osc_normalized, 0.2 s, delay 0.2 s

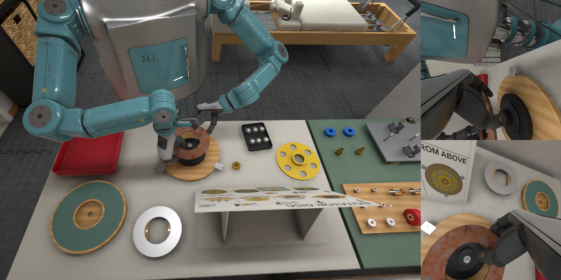R 406 -42 108, -31 45 -84, 47 -70 -54, 30, tips 15 24 124, 22 69 125, 4 70 126. L 344 56 94, 33 -52 -79, 82 57 -3, 30, tips 14 -16 125, 15 -78 126, 6 -44 75. Base. Camera 789 -115 736, -50 25 -83, 40 92 3

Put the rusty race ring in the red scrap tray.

[-0.085, -0.220, -0.013, -0.003, -0.004, -0.032, 0.43, 0.000, 0.000, 0.000, 0.000, 0.000, 0.000, 0.000, 0.000, 0.000, -0.076, -0.217, -0.010, -0.004, -0.004, -0.022, 0.45, 0.000, 0.000, 0.000, 0.002, 0.011, -0.005, 0.000, 0.000, 0.000, 0.000, 0.000, 0.000]
